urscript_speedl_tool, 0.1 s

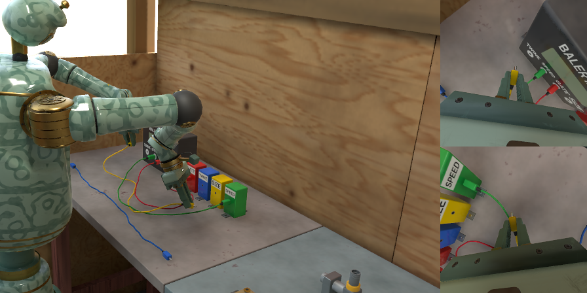R -59 686 1428, 41 91 -9, -23 0 -97, 14. L -309 643 1850, 11 91 41, 96 0 -27, 14. Base. Camera 752, 2 33 94, 100 -6 0

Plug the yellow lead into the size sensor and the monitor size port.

speedl(in_tool([0.004, -0.079, 0.003, 0.32, 0.01, -0.61]), a=5) # right
rq_move(255) # right
speedl(in_tool([-0.075, 0.134, -0.039, -0.25, -0.04, 0.47]), a=5) # left
rq_move(255) # left
set_base([0.000, 0.000, 0.00])
